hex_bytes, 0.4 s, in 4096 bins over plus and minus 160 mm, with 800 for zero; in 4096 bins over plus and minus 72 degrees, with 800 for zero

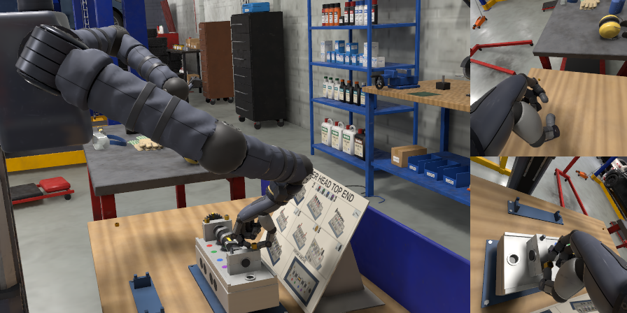R 17 526 1236, 0 100 0, -96 0 28, 5, tips 18 33 107, 18 61 108, 7 44 74, -10 40 66, -22 39 60. L -189 358 1667, 30 92 25, 78 -8 -62, 12, tips 17 -28 106, 17 -66 108, 6 -44 74, -10 -40 66, -21 -39 59. Base. Camera 1452, -1 23 97, 100 5 0

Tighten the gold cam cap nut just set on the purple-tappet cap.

7F87FE8017FE7FA940FD08067FD7ED8117DA7EC8007FF7F18008007F3800800800800800800800800800E0E800800800800800800800800800800800800800800800800800800
